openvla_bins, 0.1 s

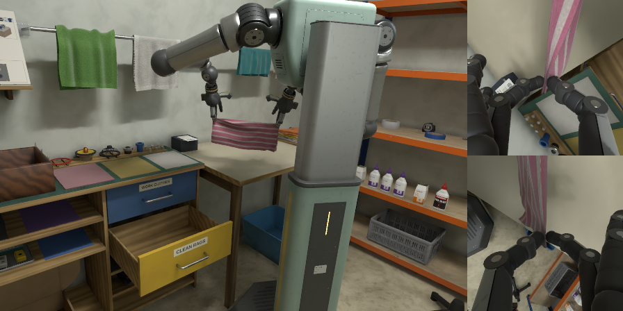R 218 -161 1534, -22 73 65, 10 -64 76, 0, tips 0 -10 144, 23 86 142, 0 8 146, -23 90 139. L -94 -192 1571, 7 78 62, -8 63 -78, 1, tips 0 11 144, 23 -78 145, 0 -8 145, -23 -78 145. Base. Camera 1286, 6 -96 -29

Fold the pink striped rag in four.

128 128 128 128 128 128 0 128 128 128 128 128 128 128 128 128 128 128 128 128 128 128 128 128 128 0 128 128 128 128 128 128 128 128 128 128 128 128 128 128 128
